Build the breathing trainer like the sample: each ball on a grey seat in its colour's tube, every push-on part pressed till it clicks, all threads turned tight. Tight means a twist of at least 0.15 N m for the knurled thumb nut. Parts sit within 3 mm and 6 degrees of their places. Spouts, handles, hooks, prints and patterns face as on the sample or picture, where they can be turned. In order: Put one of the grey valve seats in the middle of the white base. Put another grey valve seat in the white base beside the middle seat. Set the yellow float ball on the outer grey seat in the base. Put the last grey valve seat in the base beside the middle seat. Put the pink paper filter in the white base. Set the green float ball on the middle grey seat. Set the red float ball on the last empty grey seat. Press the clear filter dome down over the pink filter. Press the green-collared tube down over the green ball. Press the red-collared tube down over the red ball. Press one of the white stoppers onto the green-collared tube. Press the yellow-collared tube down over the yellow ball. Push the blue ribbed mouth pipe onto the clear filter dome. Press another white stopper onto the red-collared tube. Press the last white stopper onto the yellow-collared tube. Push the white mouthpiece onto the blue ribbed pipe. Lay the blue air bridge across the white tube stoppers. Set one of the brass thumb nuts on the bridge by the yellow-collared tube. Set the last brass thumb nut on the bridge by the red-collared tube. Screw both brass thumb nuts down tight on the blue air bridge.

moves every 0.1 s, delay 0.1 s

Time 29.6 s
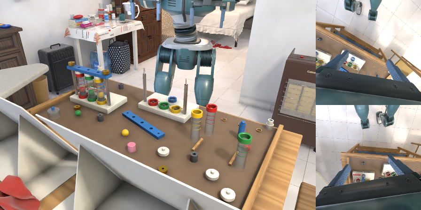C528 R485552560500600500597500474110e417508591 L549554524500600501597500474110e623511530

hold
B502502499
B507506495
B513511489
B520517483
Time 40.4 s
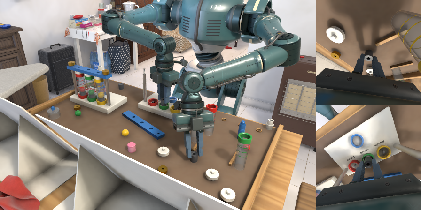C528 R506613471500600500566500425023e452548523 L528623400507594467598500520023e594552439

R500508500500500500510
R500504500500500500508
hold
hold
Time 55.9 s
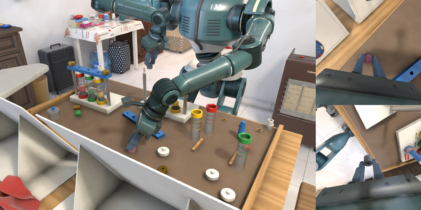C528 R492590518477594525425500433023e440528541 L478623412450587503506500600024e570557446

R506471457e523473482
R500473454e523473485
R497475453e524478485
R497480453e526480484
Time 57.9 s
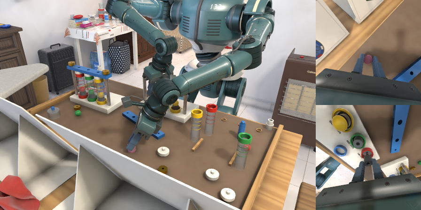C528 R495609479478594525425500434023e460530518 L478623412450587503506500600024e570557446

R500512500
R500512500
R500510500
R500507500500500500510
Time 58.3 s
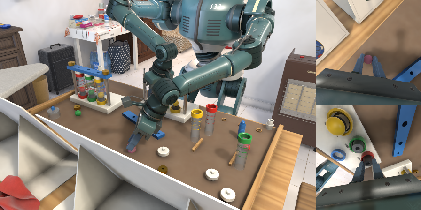C528 R495614479478594525425500434023e460533517 L478623412450587503506500600024e570557446

R500503500500500500508
R500501500
hold
hold
hold
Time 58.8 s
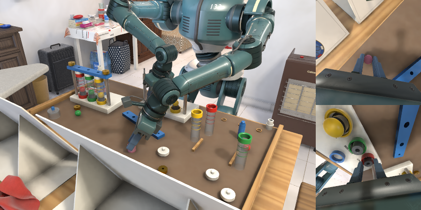C528 R495615479478594525425500434031e461534516 L478623412450587503506500600024e570557446

R499487499499501499500
R496474496498502499500
R486471486498504498500e496483507
R476476475497507497500
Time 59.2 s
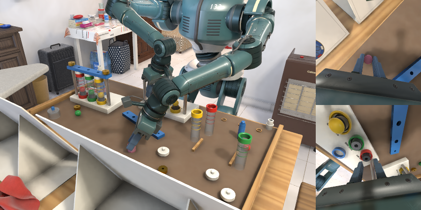C528 R493608478479595524424500435031e459531518 L478623412450587503506500600024e570557446

R469484467496508497500
R465492463496507497507
R464497462496507497500
R463499464496508498500
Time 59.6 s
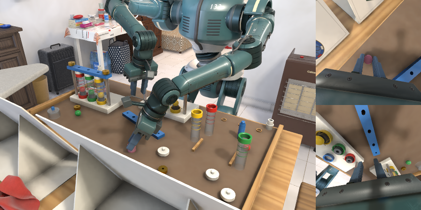C528 R479602463487597521417501444036e459530519 L478623412450587503506500600024e570557446

R459500469495508498500
R454500477495507498500 L500498501
R451499490495507498500 L501487506
R449499502495508498500 L502477513
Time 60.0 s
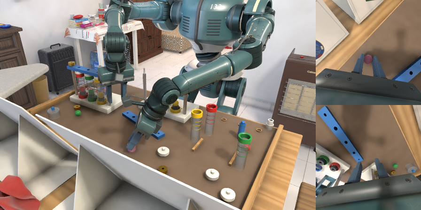C528 R461602451493598516411501454038e461536516 L478622413450587503506500600024e570557446

R449499513494508498500 L505474528
R451500520494508499500 L507477542e524471489
R453501523495507499500 L508481550e521473492
R454506522495507499500 L509484554e516476495
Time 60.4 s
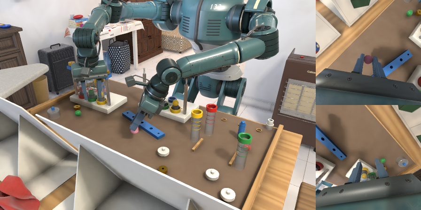C528 R439601457497600508406500466038e451537524 L481611427450587502506501600024e578547442

R460517519495508499500 L511485554e514477497
R468527516496507499500 L514485552e511476499
R480531510496506499500 L519486551
R491528503497505499500 L523485549
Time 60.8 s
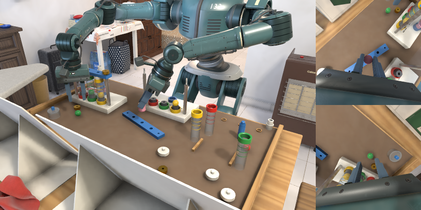C528 R424608464499600502403500475038e443540534 L485605447450587502506501600024e585537440

R498517500 L529484546
L533485542
R501500500 L536487541
L537490540e518487501
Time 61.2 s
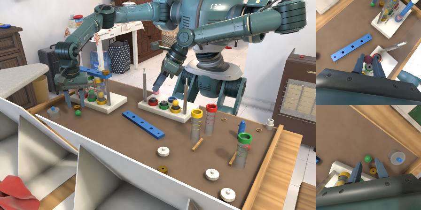C528 R422616464501600500402500479038e442544535 L499597469450586503506500600024e592529440

L534502536500500499500e510493501
L528516530
L517525518
L508528508
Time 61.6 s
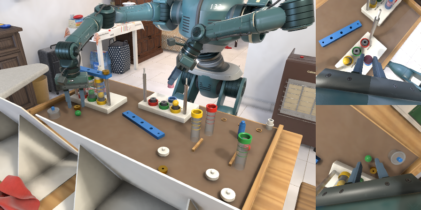C528 R422616465500600500402500479038e442544535 L511599483450587503506500600024e597527440

L502519503
hold
L500500500
hold
R500501500 L500501500
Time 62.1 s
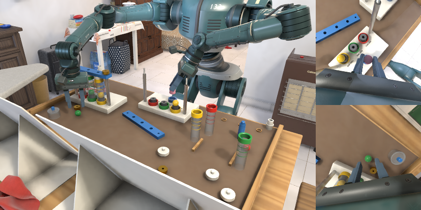C528 R422616465500600500402500479038e442544535 L513606485451587503506500600024e596532439

R500509500 L500506500
R500517500 L501512500
R500519500 L501513500e498508499
R500516500 L500511500e498506499
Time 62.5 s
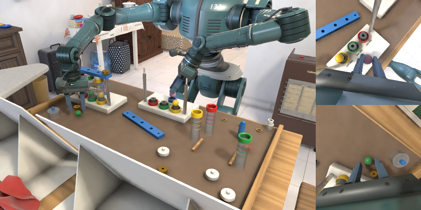C528 R422620465500600500402500479038e442546535 L514609485451587503506500600024e596535439

R500511500 L500512500e498506499
R500508500500500500480 L500513500
L499510500
L499507500
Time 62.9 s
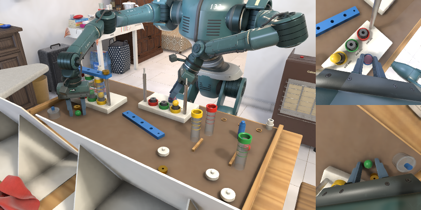C528 R422625465501600500402500479034e443549534 L514615486451587503506500600024e594538439

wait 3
R500500500500500500495
hold
hold
L500503500500500500510
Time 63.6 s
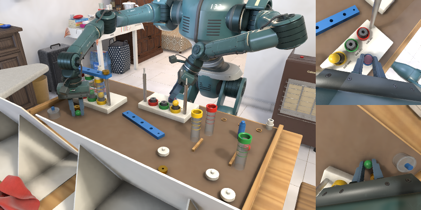C528 R422625465500600500402500479023e443549534 L514615486450587503506500600024e594539439

L500503500500500500508
hold
hold
R500498499 L500498500
R504489497 L501487499500500499500
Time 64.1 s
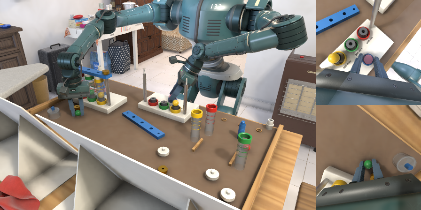C528 R422625465500600500402500479023e443549534 L514616486450587503506500600032e594539439

R511480494 L504475497500499498500
R523478488 L514470490500498497500
R535483481 L526471481500497495500e534470504
R542488476500500500500 L535477474500497494500e543474507
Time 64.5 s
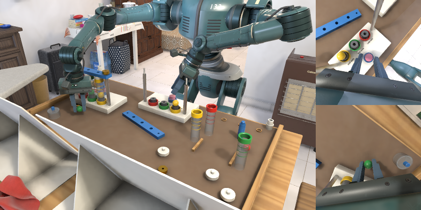C528 R427618462500600499402500479023e443545533 L516607483453588503505500600032e599532439

R544491475 L539484472500497493505
R545493475 L541489470500497493500
R546493476 L542492469500497493500
R547492480e520493481 L541492467500497493500
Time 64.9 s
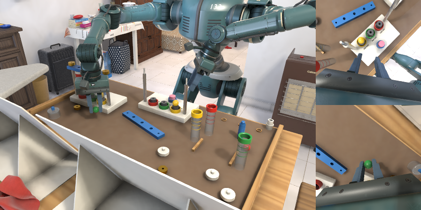C528 R446614451500600500402500479023e450543525 L533599471461592500500499600037e620525443

R548492487e516490486 L538491465500497493500
R549492498e508488494 L535491462500496493500
R548493508 L532492460500496493500
R546493518 L528491457500497493500
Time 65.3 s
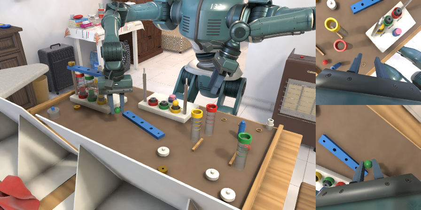C528 R467610446500600500402500479023e457539519 L549595456470595499495499600037e639528450

R543493525 L524491454500497493500e510500506
R541493529 L522491453500497493500e503497503
R540493530 L521492452500497493500e499497500
R540494530 L520496452500496494500e496498498
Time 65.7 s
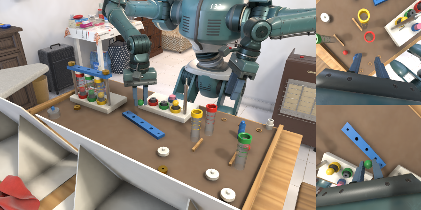C528 R487607456500600499402500479023e455533522 L561592437480598499490499600037e645529453

R538495529 L518504454501496494500
R532499524 L515519462501497493500
R524502518 L511534472500497493500
R513502510 L506544484500497494500
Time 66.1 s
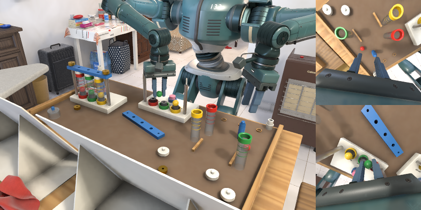C528 R501605468500600499402500479023e455528523 L568592419488599499486499599037e642529451

R504501503500500500500 L502547493500497494500e485516489
L500542498500497495500e485515490
L499532500500498496500
L499517500
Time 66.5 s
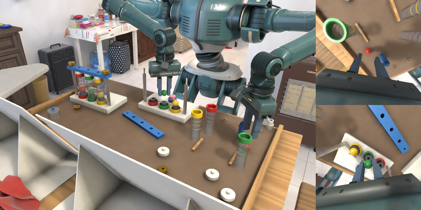C528 R506606471500600500402500479023e455528522 L571613413499600500481499598037e635534446

L500505500
hold
hold
R500507500 L499508500
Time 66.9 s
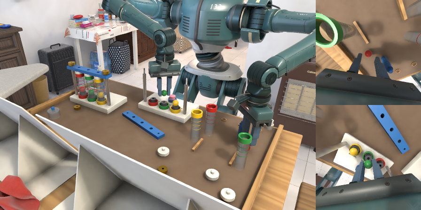C528 R506606471500600500402500479023e455528522 L571618413501600500480500598037e633536445

R500513500 L499517500500499500500
R501514500 L499519500
R501511500 L500516500
R500509500 L500511500
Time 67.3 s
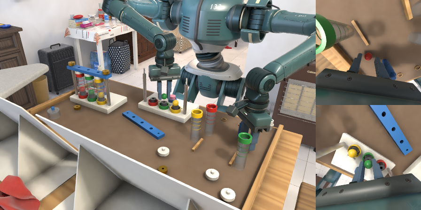C528 R506610471501600500402500479023e456530521 L570623413500600500479500598037e632537444

R499507500 L500507500
hold
hold
R500501500500500500510 L500500500500500500481
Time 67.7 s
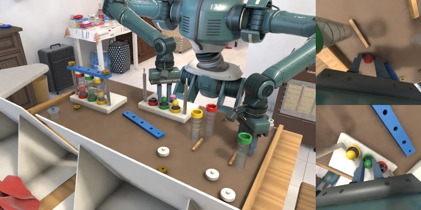C528 R506613471500600500402500479023e456532521 L570626413500600500479500598037e631539444

R500501500500500500509
hold
hold
hold
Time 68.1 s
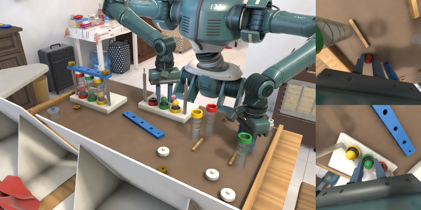C528 R506613471500600500402500479032e456532521 L570627413500600500479500598022e631539444

hold
R500486500499501500500 L500486500500502500495
R498472500499502500500 L500470500500504500500
R489463497498504500500e494478512 L500456501500506500500
R478462493497505500500 L498449502500508500500
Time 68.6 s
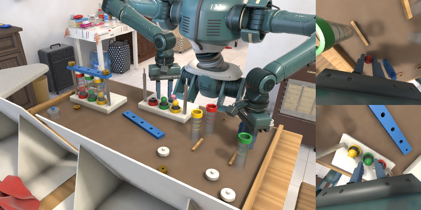C528 R506607471500600499402500481032e455529522 L570620413500600500482500598022e633537445

R465471489496506499500 L489449506500509500500e500482503
R454484487496506499528 L479454512501509500500e490479500
R449494484496507500500 L466467518501509500500
R448499484496507500500 L456480522500510500500
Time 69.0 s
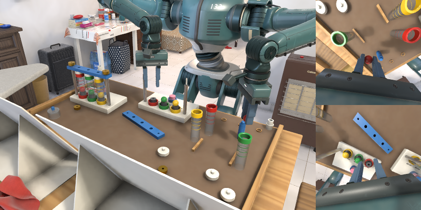C528 R492595467501600493401500489032e449523530 L566599416500600500495500600022e633529446

R448501484495506500500 L451492525500510499500
R447501485495506500500 L450497526500509500500
R447501487496506500500 L450499526500509501500
R447500490496506500500 L451499528500509501500e456492497
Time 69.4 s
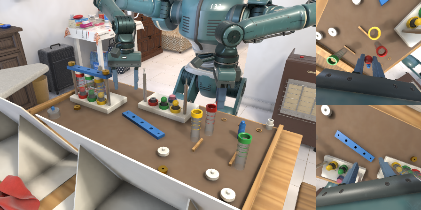C528 R472595460501599487400500498060e443527536 L548593425501600500508500600022e617524442

R447500494495507501500 L453499531500510500500
R446500499495507501500 L456499535500510500500
R446500503496506501500 L460499539500509500500
R447500505496506501500e493503513 L463499541500509501500
